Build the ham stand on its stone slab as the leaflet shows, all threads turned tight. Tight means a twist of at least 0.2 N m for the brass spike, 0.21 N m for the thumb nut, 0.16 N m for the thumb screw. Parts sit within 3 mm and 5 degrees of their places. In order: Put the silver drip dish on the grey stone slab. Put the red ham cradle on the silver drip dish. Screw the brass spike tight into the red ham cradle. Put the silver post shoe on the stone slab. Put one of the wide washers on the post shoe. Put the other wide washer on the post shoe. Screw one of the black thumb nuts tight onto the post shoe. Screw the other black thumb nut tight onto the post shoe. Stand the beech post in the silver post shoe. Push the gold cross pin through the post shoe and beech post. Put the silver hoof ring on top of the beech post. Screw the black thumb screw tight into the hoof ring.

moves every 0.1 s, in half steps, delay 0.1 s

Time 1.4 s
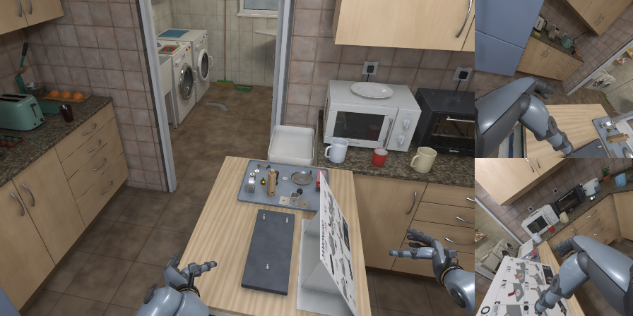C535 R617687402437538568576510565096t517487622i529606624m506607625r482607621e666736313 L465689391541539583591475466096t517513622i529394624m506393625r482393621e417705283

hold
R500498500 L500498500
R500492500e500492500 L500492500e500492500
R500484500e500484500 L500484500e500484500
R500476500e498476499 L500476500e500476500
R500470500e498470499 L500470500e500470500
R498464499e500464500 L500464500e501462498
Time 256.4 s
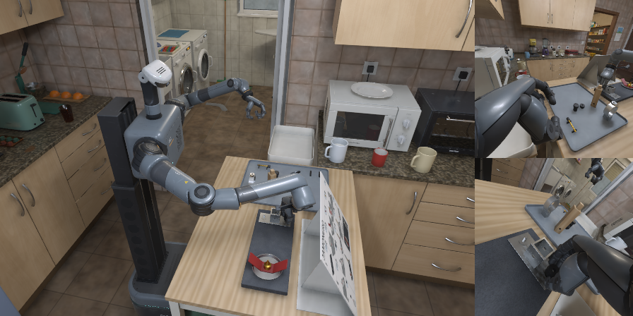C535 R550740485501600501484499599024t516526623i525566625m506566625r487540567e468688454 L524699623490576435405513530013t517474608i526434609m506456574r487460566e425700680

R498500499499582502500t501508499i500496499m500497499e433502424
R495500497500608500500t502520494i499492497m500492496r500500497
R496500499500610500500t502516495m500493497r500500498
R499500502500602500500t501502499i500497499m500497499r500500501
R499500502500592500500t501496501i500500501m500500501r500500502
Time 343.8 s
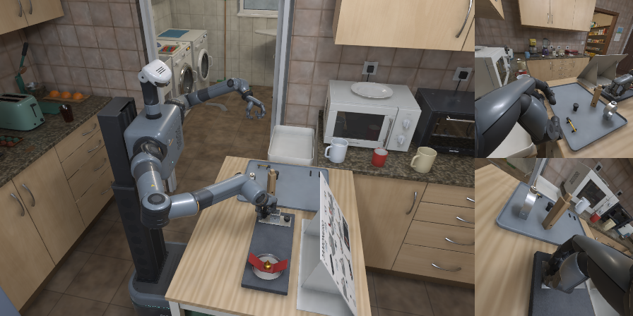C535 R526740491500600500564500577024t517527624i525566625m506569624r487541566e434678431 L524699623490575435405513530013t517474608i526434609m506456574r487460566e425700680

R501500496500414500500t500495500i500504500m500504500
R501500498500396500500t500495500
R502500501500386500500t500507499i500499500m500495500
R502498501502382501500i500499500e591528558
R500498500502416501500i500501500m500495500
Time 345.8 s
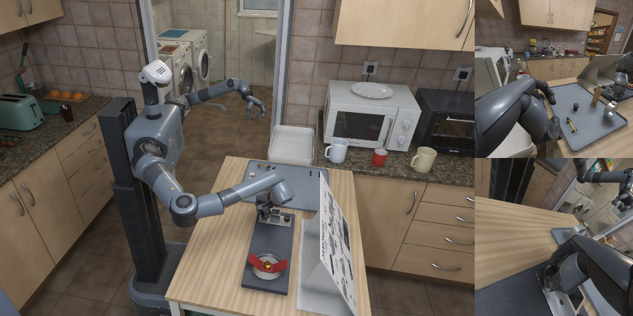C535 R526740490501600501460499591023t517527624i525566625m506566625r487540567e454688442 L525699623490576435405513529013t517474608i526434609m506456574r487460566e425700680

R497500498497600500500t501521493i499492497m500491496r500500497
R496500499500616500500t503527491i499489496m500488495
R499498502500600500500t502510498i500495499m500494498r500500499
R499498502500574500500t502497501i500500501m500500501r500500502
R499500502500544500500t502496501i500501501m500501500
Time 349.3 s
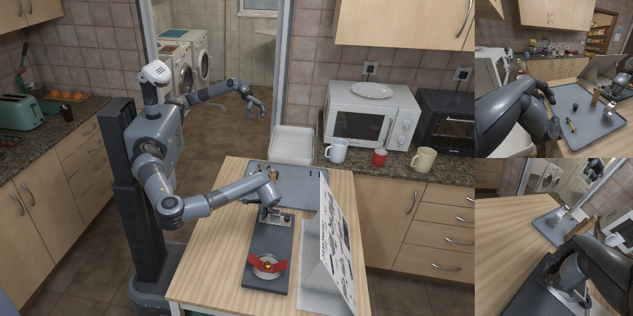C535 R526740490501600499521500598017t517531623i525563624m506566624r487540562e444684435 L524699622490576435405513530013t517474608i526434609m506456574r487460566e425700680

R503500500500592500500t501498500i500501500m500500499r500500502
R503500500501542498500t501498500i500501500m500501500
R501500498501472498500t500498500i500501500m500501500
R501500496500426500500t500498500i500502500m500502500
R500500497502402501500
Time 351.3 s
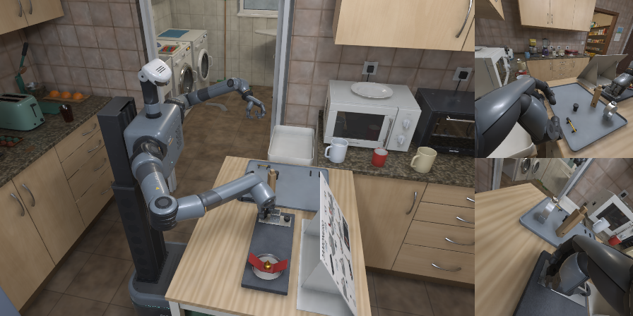C535 R526740490501600500523500597025t517527623i525568624m506569624r487541564e439682433 L524699623490576435405513530013t517474608i526434609m506456574r487460566e424699680

R499500502499382502500i500496500m500497501
R499498502499426502500t500503500i500495500m500502501
R499498502499518502500t501510497i500496498m500497498
R497498500499588502500t502523492i499490497m500491496r500500497e435480453
R497498500500614500500t503534486i499485495m500485494
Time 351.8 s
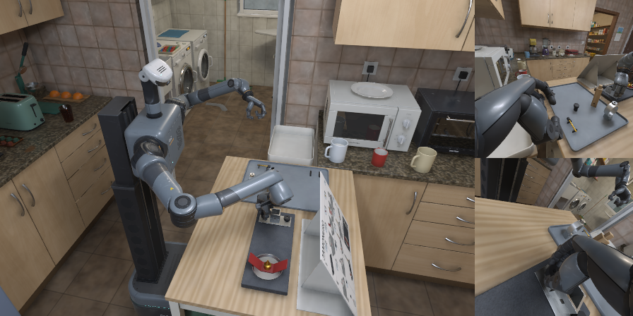C535 R526741490500600499481501598020t517529623i525564624m506567624r487540566e453688441 L525700623490575435405513530013t517474608i526434609m506456574r487460566e424700680

R499498502500606500500t504531487i499484495r500500497
R500498503500582500500t504531487i499483494m500484494r500500497
R500498503501552498500
R502498501501524498500t505528489i499485495m500486495r500500497
R500498500500508500500t504522493i499490497m500490497r500500497
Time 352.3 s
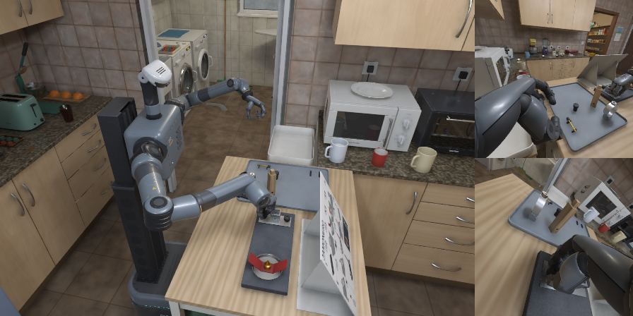C535 R526740491501600500551499586018t516530623i525563624m506566624r487540561e436681431 L524699623490576435405513530013t517474608i526434609m506456574r487460566e425700680

Rt504517494i499492497m500492497
Rt504515495m500492497r500501498
R502498501500510500500t502509498i500496499m500496499
R502498501500534500500t499501500i500499500m500499500r500500501
R500498500500526500500t499500500i500501500m500501500
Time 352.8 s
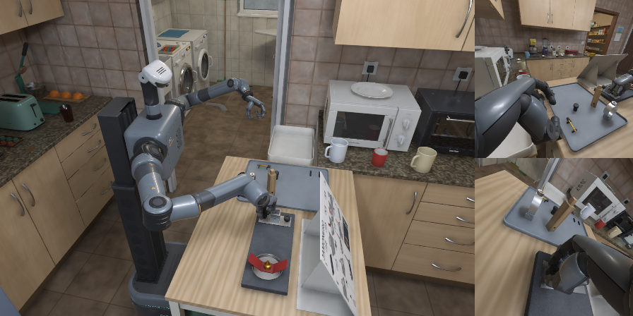C535 R526740491500600500558500581020t517529623i525564624m506566624r487541558e435681431 L524699623490576435405513530013t517474608i526434609m506456574r487460566e425700680

R500498497500476500500t499500500i500501500m500502500
R501500498500432500500t500499500i500502500m500502500
R501500498500406500500t500498500i500502500m500503500
R500500497500390500500t500501500i500500499m500499500r500500505e577532539
R500498500502382501500t500501500i500499500m500495500r500500507
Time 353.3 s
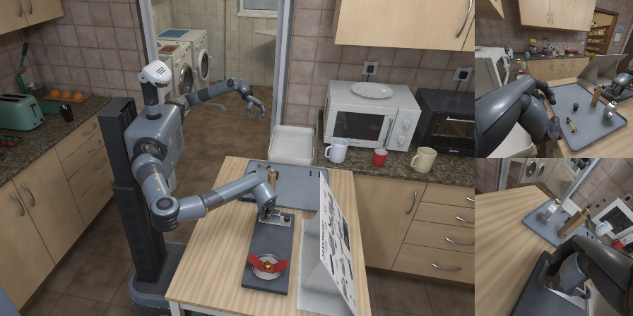C535 R526740490501600500518500598026t516527624i525568625m506570625r487540560e440684433 L524699623490576435405513530013t517474608i526434609m506456574r487460566e425700680

R502498501500384503500i500501500r500500506
R499500502499452502500m500495500e538506526
R497500500499544502500t501510497i500497499m500497498
R494500498500600500500t502523492i499490497m500492496r500500498
R493500500500616500500t504529490i499487497m500489495r500500497e414462448
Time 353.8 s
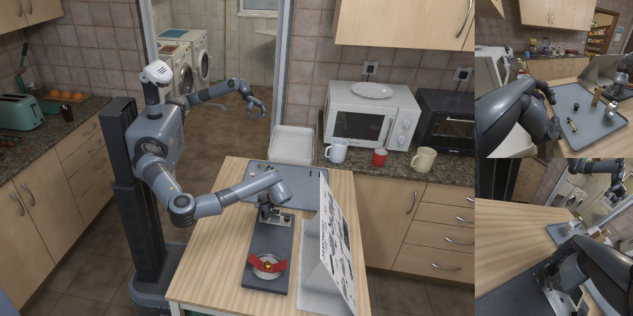C535 R527740490500600499486501599021t516529623i525567624m506565624r487540566e452687440 L525700623490575435405513529013t517474608i526434609m506456574r487460566e425700680

R495498504500608500500t502511497i500495499m500495498r500500499
R497500505500596500500t501496501i500501500m500499500r500500502
R497500505500578500500t501495501i500502500m500500501
R496500502501516498500t502496500i500503500m500501500
R498500499501452498500t501497500i500504500m500502500
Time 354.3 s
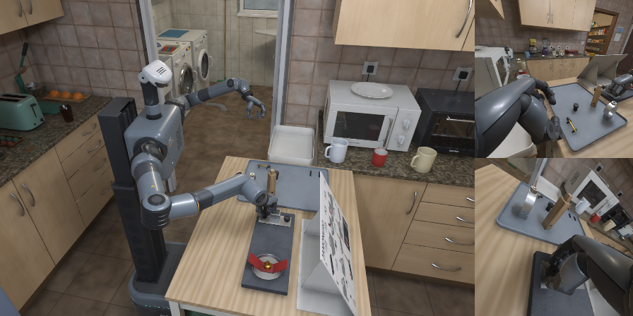C535 R526740491500600500564500577025t515526624i525568624m506567625r487540566e434678431 L524699623490575435405513530013t517474608i526434609m506456574r487460566e425700680

R501500498500416500500i500501500
R500500500502396501500i500499500
R500500500502386501500t501506500i500497500
R500498500500382500500t501506500i500496501m500499500e591524558
R500498500500418500500
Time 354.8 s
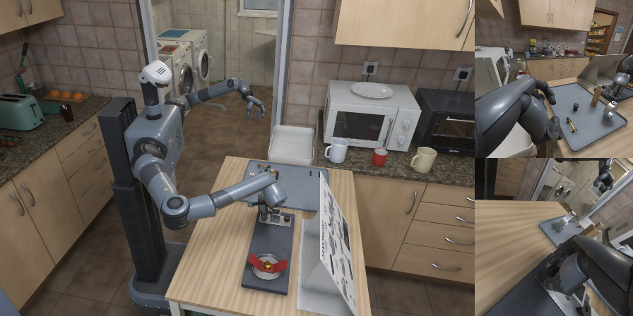C535 R526740490501600501483499598025t516527624i525568624m506568625r487540567e448686437 L524699623490576435405513530013t517474608i526434609m506456574r487460566e425700680

R502500501497508500500t500499500i500495500
R499500502497584500500t500510497i500495498m500495498r500500499
R496500499498614499500t501523493i499490497m500489496r500500497e416470446
R497500500500612500500t502515496i500494498m500494498r500500498
R499498502500602500500t502500500i500499500m500501500r500500501
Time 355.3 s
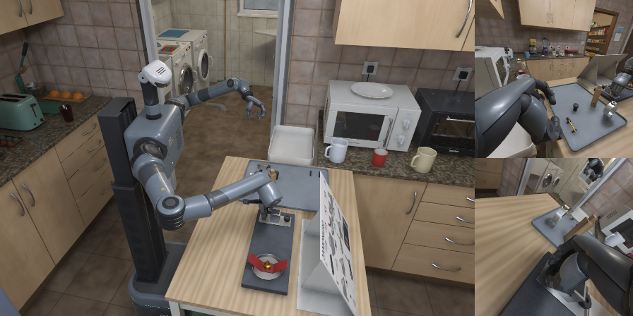C535 R526740490500600499520501598019t515530623i525565624m506566624r487540565e445684435 L524699622490576435405513530013t517474608i526434609m506456574r487460566e425700680

R502500501498592499500t503496501i500501501m500502501
R502500501501544498500t503496501i500502501m500503501
R501500498501474498500t501496500i500503500m500503500
R501502496500426500500t500496500i500503500m500503500
R501500498500402500500m500501500
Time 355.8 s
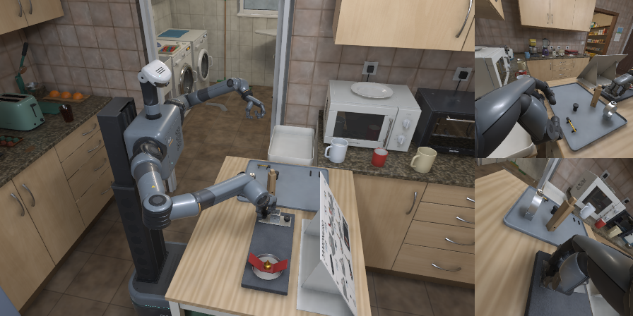C535 R526740490500600499549500587028t517524624i525568625m506570625r487540566e435679431 L524699623490576435405513530013t517474608i526434609m506456574r487460566e425700680

R500498500502388501500t500504500i500496500m500497500e581532542
R499500502502382501500t500507500i499494500m500494500
R502498501502392501500m500494500
R500500500500470500500t500502499i500497499m500499499
R497500500497558500500t500511496i499493497m500496497r500500499e458482469
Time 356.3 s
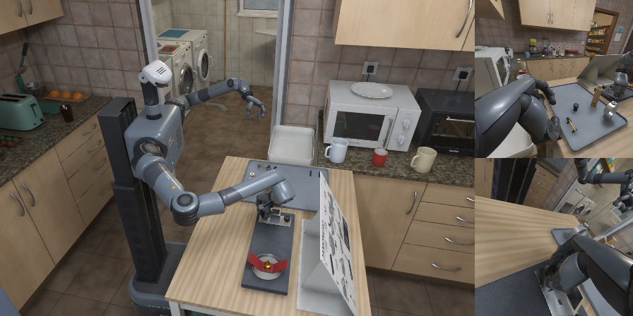C535 R526740490501600501460500592022t518527624i525565626m506566625r487540566e455687442 L525699623490576435405513529013t517474608i526434609m506456574r487460566e425700680

R496498499497606500500t500521493i499489496m500492496r500500497
R497498500500614500500t502520494
R500498503501594498500t506526490i499486495m500487495r500500497
R502498501501568498500t509530489i499484495m500485494r500500497
R503498500501538498500t511530488
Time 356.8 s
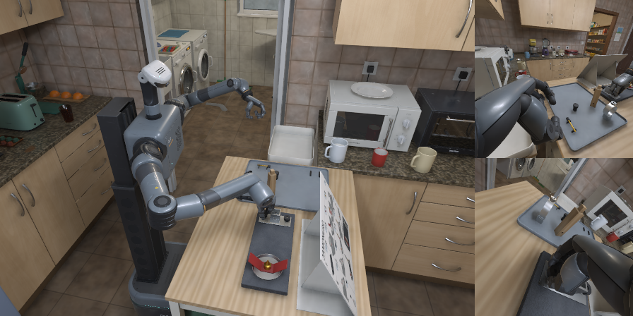C535 R526740491500600500542500591018t511529622i525562624m506566624r487540563e439681432 L524699623490576435405513530013t517474608i526434609m506456574r487460566e425700680

Rt512529489i499487495r500500497
R504498498500504500500t512527491i499489496m500487495
Rt507522492i499492497m500488495r500501497
Rt506520493
Rt504516495i499494498m500491497
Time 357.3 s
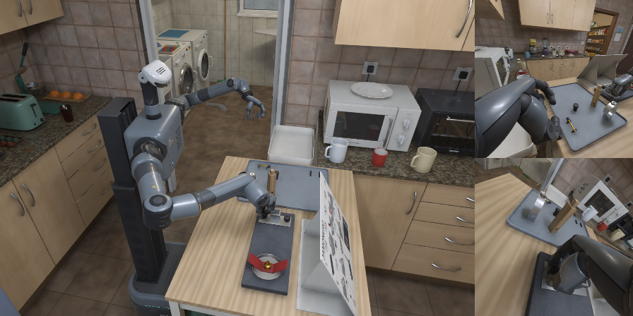C535 R525740491500600501552500585017t517530623i525561624m506566624r487541558e436679431 L524699623490576435405513530013t517474608i526434609m506456574r487460566e425700680

R506496495t501506499i500498499m500496499r500500501
R508496496498498499500t499500500i500501500m500501500r500499501
R508496496t500499500r500499501
R506496495498496499500t500499500i500501500m500502500
R506498495500460500500t500499500i500501500m500502500
R505498493500418500500t500496500i500503500m500504500e558524526
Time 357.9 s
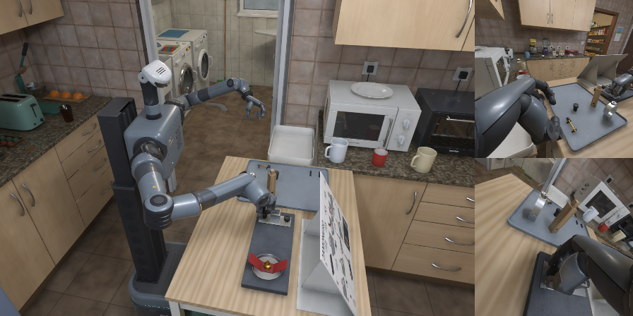C535 R526740491500600500548500588022t516528623i525564625m506569624r487540559e436679431 L524699623490576435405513530013t517474608i526434609m506456574r487460566e425700680

R505498496500394500500i500502499e577528539
R504498498500392500500m500500499
R500498500502426501500m500498500
hold
hold
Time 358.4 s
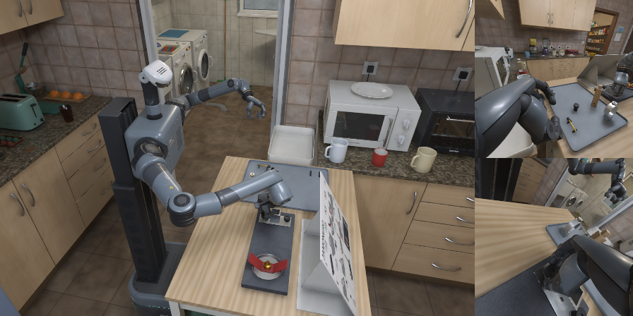C535 R527740490500600500474500597029t516524623i525568624m506570624r487540559e452686440 L525700623490575435405513529013t517474608i526434609m506456574r487460566e425700680

R498498499500498500500i500498500m500499500
R500500500i500499500
hold
Rt500502500i500502500m500498500r500500508
Rt500507500m500493500
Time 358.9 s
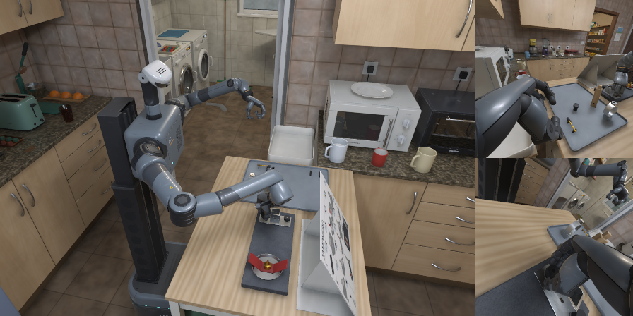C535 R526740490500600500473500596028t516524623i525567624m506569624r487540559e453686441 L524699623490576435405513530013t517474608i526434609m506456574r487460566e425700680

Rm500495500
Rt501506499i500496500m500498499r500500501
Rt502517494i499490498m500493496r500500497
Rt504529488i499484495m500486493
Rt503524491i499488497m500488495r500500497
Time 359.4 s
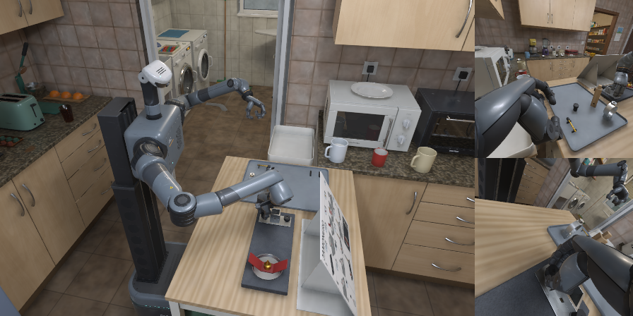C535 R526740490500600500473500596020t517530623i525566624m506566624r487540565e453686441 L524699623490576435405513530013t517474608i526434609m506456574r487460566e425700680

Rt502519493i499491497m500490496r500500497
Rt502518494i499491498r500500497
Rr500500497
Rr500500497
R500498500500502500500
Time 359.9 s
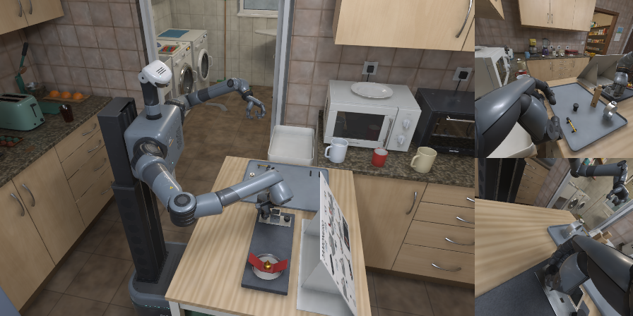C535 R526740490500600500473500596019t517530623i525565624m506566624r487540560e453686441 L524699623490576435405513530013t517474608i526434609m506456574r487460566e425700680

R500500500500512500500r500501498
R499500502500524500500
R499498502500528500500t503522492i499489497m500489496r500501499
R502500501500530500500t504526490i499488496m500487495r500501499
R502500501498530499500t505529488i499487495m500485493r500501499
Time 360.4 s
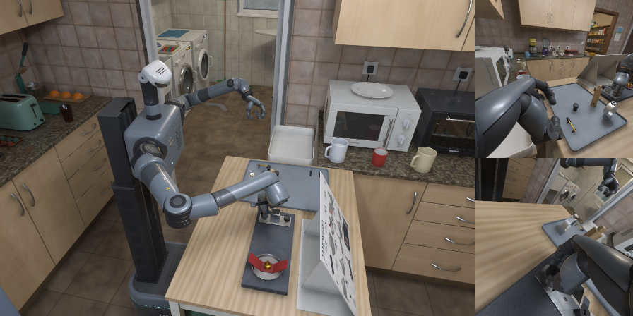C535 R526740490500600500489500599019t515530623i525564624m506566624r487541558e450686438 L524699623490576435405513530013t517474608i526434609m506456574r487460566e425700680

R502498501500530497500r500501499
R503500500501532498500i499488496e474484485
R504498501500530500500t508529488
R504498501500524500500
R504498501500516500500
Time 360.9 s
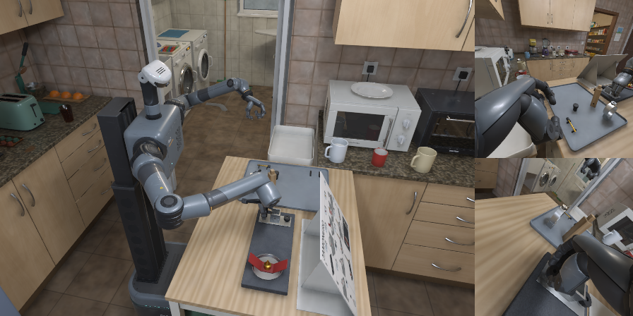C535 R526740490500600500516500599018t512530622i525563623m506567624r486543557e444683435 L524699623490576435405513530013t517474608i526434609m506456574r487460566e425700680

R506498499501512498500
R506500499500512497500t510529488i499489496
R504498501498512499500
R504498501500512500500
R506498499500512500500
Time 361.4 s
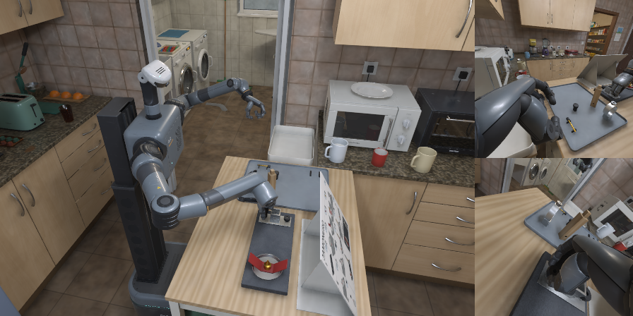C535 R526740490500600500526500597018t513530622i525563623m506567624r486543557e441682433 L524699623490576435405513530013t517474608i526434609m506456574r487460566e425700680

R506498499500512500500
R506498499500512500500
R506498499500512497500
R506500499500512497500t510529488
R506498499500512500500
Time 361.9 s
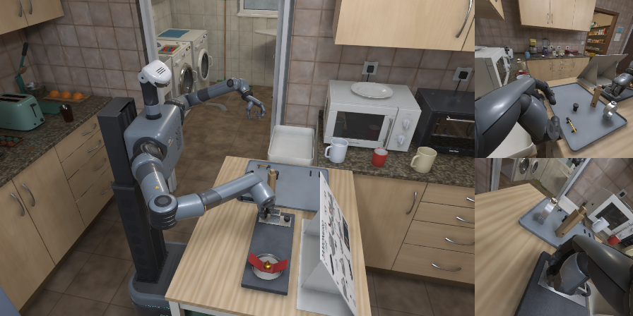C535 R526740490501600500535499594018t514530622i525563623m506567624r486543557e439681433 L524699623490576435405513530013t517474608i526434609m506456574r487460566e425700680

R506498499500512500500
R506500499500512500500
R504498501500512500500
R506498499498512499500
R502500501500498500500t511529488m500485494
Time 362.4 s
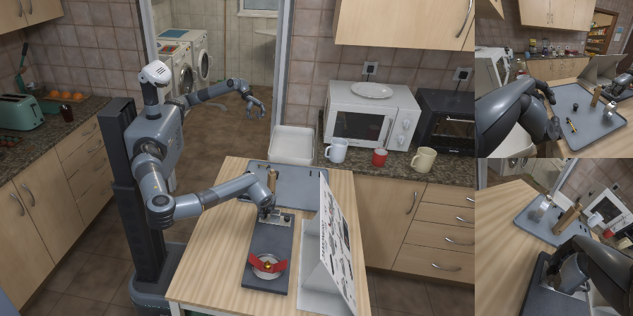C535 R526740490500600500543500590018t514530622i525563623m506566624r486543557e438680432 L524699623490576435405513530013t517474608i526434609m506456574r487460566e425700680

hold
hold
hold
hold
Rt506518494i499494498m500491497
